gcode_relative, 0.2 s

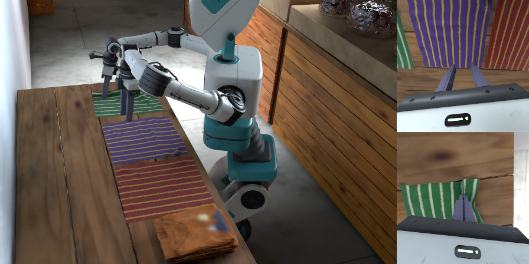R 630 -291 815, 18 2 -98, 10 -99 0, 2. L 440 110 951, 6 5 -100, -54 84 0, 46. Base. Camera 99 1638 1864, 3 -85 -53, -100 -7 6

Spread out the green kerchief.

T1 G91 G1 X-0.3 Y2.6 Z0.0 A0.1 B0.0 C0.4 S0.0
